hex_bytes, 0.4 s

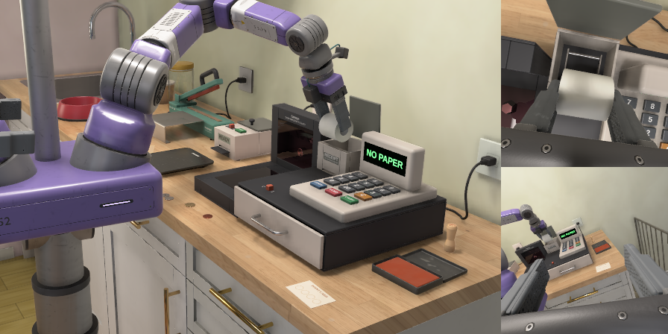R -299 227 812, 89 7 46, 44 18 -88, 94. L 202 384 1451, 35 91 23, 55 0 -83, 58. Camera 606, 1 33 95, 100 -2 0

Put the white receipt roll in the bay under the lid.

8008008008008008000009D57BB9037FD7F68086E3
